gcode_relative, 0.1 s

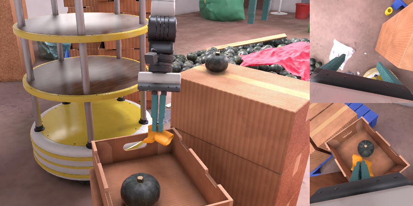R 667 -249 506, 27 -34 -90, -79 -61 0, 5. L 583 441 700, 0 0 -100, 0 -100 0, 110. Camera 1145 -771 898, -62 66 -41, 73 69 0

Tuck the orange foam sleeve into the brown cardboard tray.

T1 G91 G1 X-4.1 Y-7.1 Z-20.4 A0.2 B0.2 C-1.4 S6.6
